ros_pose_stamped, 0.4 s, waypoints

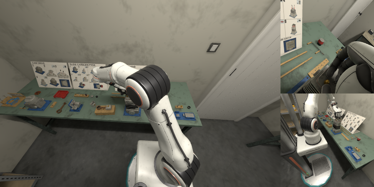R 532 291 1029, 2 -6 -100, 33 -94 7, 8, tips 22 46 154, 25 88 157, 9 62 103, -14 57 92, -31 55 83. Base. Head 3 49. Camera 19 163 1634, 65 3 -76, 5 -100 0
pose: {position: {x: 0.5319, y: 0.2909, z: 1.0291}, orientation: {x: 0.985, y: 0.167, z: 0.006, w: 0.033}}
gripper: {position: 0.0077}
thumb: {thumb_x: 0.0223, thumb_y: 0.0459, thumb_z: 0.1544}
index: {index_x: 0.0252, index_y: 0.0881, index_z: 0.1565}
middle: {middle_x: 0.0087, middle_y: 0.0618, middle_z: 0.1033}
ring: {ring_x: -0.0143, ring_y: 0.0568, ring_z: 0.0924}
little: {little_x: -0.0308, little_y: 0.0553, little_z: 0.0831}
base: {forward: 0.0000, left: 0.0000, turn_left: 0.000}
head: {pan: 0.053, tilt: 0.862}

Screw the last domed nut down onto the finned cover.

pose: {position: {x: 0.5317, y: 0.2908, z: 1.0378}, orientation: {x: 0.985, y: 0.167, z: 0.005, w: 0.033}}
gripper: {position: 0.0082}
thumb: {thumb_x: 0.0248, thumb_y: 0.0449, thumb_z: 0.1547}
index: {index_x: 0.0246, index_y: 0.0873, index_z: 0.1563}
middle: {middle_x: 0.0086, middle_y: 0.0618, middle_z: 0.1057}
ring: {ring_x: -0.0139, ring_y: 0.0566, ring_z: 0.0943}
little: {little_x: -0.0300, little_y: 0.0554, little_z: 0.0841}
base: {forward: -0.0002, left: -0.0003, turn_left: 0.000}
